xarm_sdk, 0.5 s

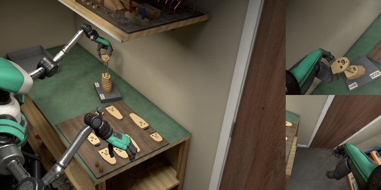R 524 -362 278, 1 0 -100, 98 -21 1, 61, tips 15 9 124, 21 85 126, 4 85 125, -12 86 122, -28 88 109. L 614 556 269, 2 0 -100, -100 -6 -2, 38, tips 15 -17 124, 23 -72 125, 6 -68 126, -10 -43 56, -22 -42 51. Base. Camera 316 -1337 1248, 24 80 -56, 96 -26 3
right.set_servo_cartesian([523.6, -362.3, 277.7, 179.4, -0.3, 77.6])
right.set_gripper_position(544)
right.move_thumb(15.1, 8.5, 124.4)
right.move_index(20.9, 84.7, 125.8)
right.move_middle(4.1, 85.1, 125.4)
right.move_ring(-12.4, 86.3, 121.7)
right.move_little(-27.5, 87.9, 109.1)
left.set_servo_cartesian([614.3, 555.5, 269.4, -178.7, 0.2, -86.8])
left.set_gripper_position(334)
left.move_thumb(14.9, -17.1, 124.4)
left.move_index(22.9, -71.8, 125.2)
left.move_middle(6.0, -68.0, 125.5)
left.move_ring(-9.8, -42.7, 55.5)
left.move_little(-22.1, -41.9, 50.9)
base.move(0.0, 0.0, 0.0)

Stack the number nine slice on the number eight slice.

right.set_servo_cartesian([523.7, -362.5, 277.5, 179.4, -0.3, 77.6])
right.set_gripper_position(550)
right.move_thumb(14.7, 7.8, 124.2)
right.move_index(20.9, 84.9, 125.8)
right.move_middle(4.1, 85.3, 125.4)
right.move_ring(-12.4, 86.1, 121.7)
right.move_little(-27.6, 88.2, 109.4)
left.set_servo_cartesian([614.4, 556.5, 198.5, -178.7, 0.1, -86.8])
left.set_gripper_position(197)
left.move_thumb(15.5, -31.8, 121.6)
left.move_index(22.2, -63.6, 123.5)
left.move_middle(6.2, -61.7, 123.6)
left.move_ring(-9.9, -42.9, 55.2)
left.move_little(-21.5, -41.0, 51.6)
